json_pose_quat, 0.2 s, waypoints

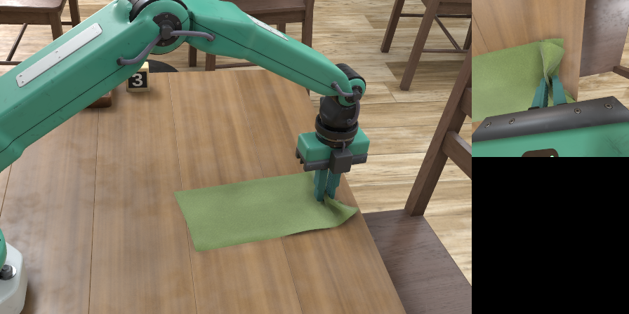R 574 167 13, 0 0 -100, 99 14 0, 10. Camera 263 -632 721, 14 78 -61, 99 -14 5
{"arm": {"position": [0.574, 0.167, 0.013], "rotation": [0.000, 0.657, 0.754, 0.001], "gripper": 0.010}}

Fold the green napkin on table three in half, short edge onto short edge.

{"arm": {"position": [0.572, 0.167, 0.009], "gripper": 0.008}}
